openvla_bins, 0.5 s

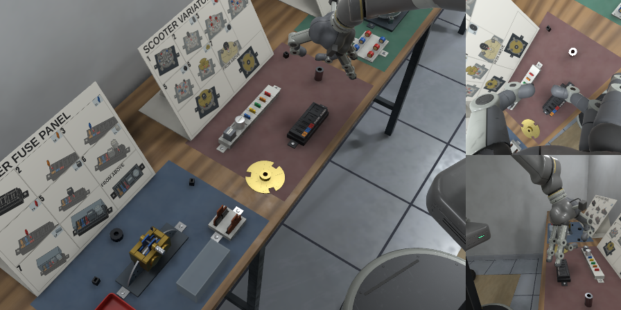R 206 -265 1528, -30 30 91, 95 21 25, 28, tips 0 -27 158, 30 124 158, 0 24 160, -30 124 158. Camera 1253, 0 -59 -81

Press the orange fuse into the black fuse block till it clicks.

82 140 137 84 177 155 45 128 128 128 128 127 128 128 128 128 128 127 128
